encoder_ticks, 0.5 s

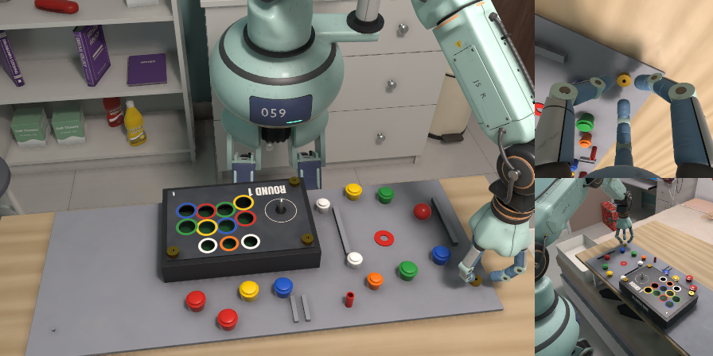R joints -30 56 67 -5 51 34, 533 316 830, 0 -1 -100, 100 -3 0, 31, tips 0 -24 147, 20 12 146, -21 12 147. Torso joints 283. Base. Camera 1059 -87 1583, -71 4 -70, 5 100 1
1711,2680,2814,1987,2627,2440,31,0,-24,147,20,12,146,-21,12,147,283,0,0,2048

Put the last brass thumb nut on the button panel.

1712,2693,2809,1992,2614,2428,32,0,-24,147,21,12,146,-21,12,147,283,0,0,2048
